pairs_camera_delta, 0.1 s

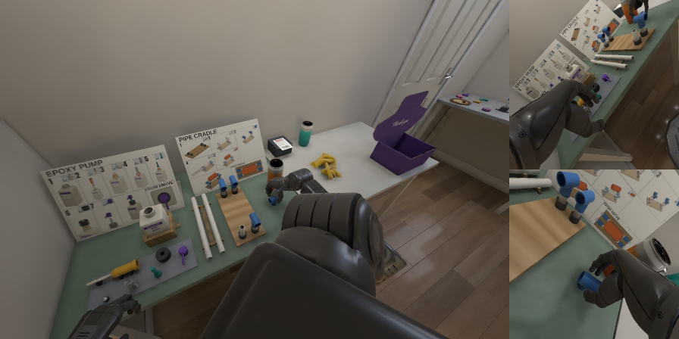R 92 129 834, 0 74 67, -59 -54 60, 39, tips 15 20 124, 24 74 125, 6 74 125, -10 40 66, -22 39 59. L -304 373 431, 0 61 79, -1 79 -61, 35, tips 15 -22 124, 24 -72 126, 6 -72 125, -10 -40 66, -21 -39 59. Base. Head -59 42. Camera 705, 0 -74 -67

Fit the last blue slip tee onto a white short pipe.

R: position x=+0 y=+2 z=+1 grip=+1 thumb thumb_x=+0 thumb_y=+0 thumb_z=+0 index index_x=+0 index_y=+0 index_z=+0 middle middle_x=+0 middle_y=+0 middle_z=+0 ring ring_x=+0 ring_y=+0 ring_z=+0 little little_x=+0 little_y=+0 little_z=-1 | L: position x=+0 y=+0 z=+0 rotation rx=-0.1 ry=+0.0 rz=+0.0 thumb thumb_x=+0 thumb_y=+1 thumb_z=+0 index index_x=+0 index_y=+0 index_z=+0 middle middle_x=+0 middle_y=+0 middle_z=+0 ring ring_x=+0 ring_y=+0 ring_z=-1 little little_x=+0 little_y=+0 little_z=-1 | base forward=+0 left=+0 turn_left=+0.0
